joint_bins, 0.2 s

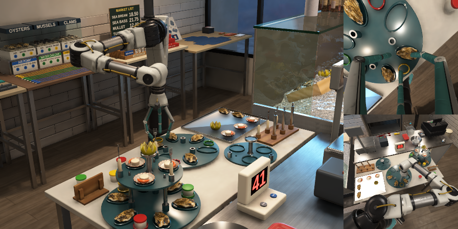R joints 96 130 -109 121 -101 80 11, 148 -533 73, 0 0 -100, -95 31 0, 65, tips 0 -39 199, 34 20 199, -34 20 199. Torso joints 480. Base. Camera 602 -2171 820, -22 91 -36, 97 22 -2

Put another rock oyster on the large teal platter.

137 105 118 143 123 131 182 96 128 128 128 128 128 128 128 128 128 128 128 128 128
